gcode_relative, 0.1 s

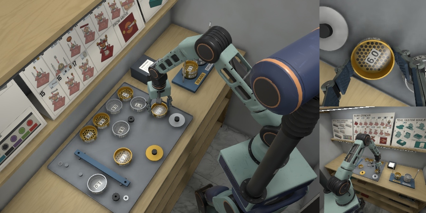R 495 249 33, 0 0 -100, 11 99 0, 79. Base. Camera -323 571 1252, 55 -22 -81, -37 -93 0

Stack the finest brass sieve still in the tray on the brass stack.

G91 G1 X0.1 Y0.0 Z6.2 A0.0 B0.0 C0.0 S71.3
